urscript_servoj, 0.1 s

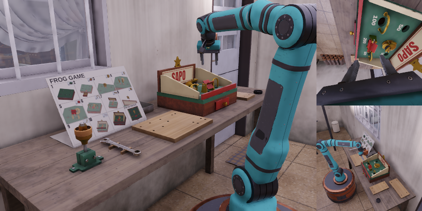R joints -26 -18 111 -19 64 41, 538 155 1045, 49 -9 -86, 18 98 0, 60. Base. Camera -898 235 1224, 95 13 -28, 13 -99 -3
servoj([-0.4473, -0.3200, 1.9354, -0.3388, 1.1112, 0.7147])
rq_move(115)
set_base([0.000, 0.000, 0.0000])

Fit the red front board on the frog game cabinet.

halt
